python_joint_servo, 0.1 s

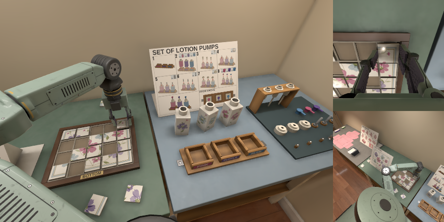R joints -59 107 90 102 73 86 -43, 721 61 40, 0 0 -100, 2 -100 0, 47. Torso joints 597. Base. Camera 237 -19 513, 72 -17 -68, -23 -97 0
arm.servo_j([-1.037, 1.869, 1.579, 1.784, 1.276, 1.499, -0.751])
arm.gripper.move(0.047)
torso.move(0.597)
base.move(0.000, 0.000, 0.000)

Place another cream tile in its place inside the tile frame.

arm.servo_j([-1.039, 1.864, 1.586, 1.791, 1.284, 1.491, -0.754])
arm.gripper.move(0.044)
